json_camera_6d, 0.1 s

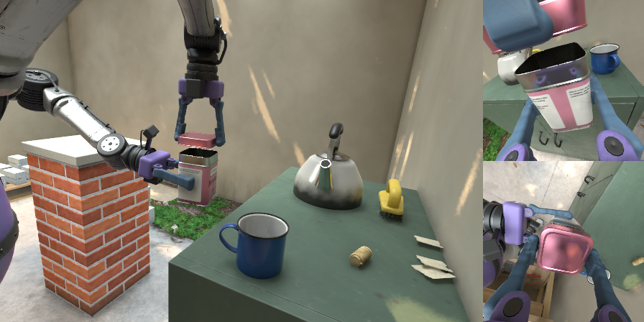R -92 -53 595, -8 96 27, 97 13 -20, 81. L -105 36 620, 95 28 -16, -23 24 -94, 75. Camera 299, 7 -96 -26
{"right": {"position": [-0.092, -0.053, 0.595], "rotation": [0.230, -0.243, 0.943, 0.970, 0.134, -0.202], "gripper": 0.081}, "left": {"position": [-0.105, 0.036, 0.620], "rotation": [0.226, -0.931, -0.288, -0.231, 0.236, -0.944], "gripper": 0.075}}

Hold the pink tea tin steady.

{"right": {"position": [-0.076, -0.064, 0.589], "rotation": [0.255, -0.239, 0.937, 0.964, 0.141, -0.226], "gripper": 0.060}, "left": {"position": [-0.105, 0.036, 0.620], "rotation": [0.225, -0.931, -0.288, -0.230, 0.237, -0.944], "gripper": 0.052}}
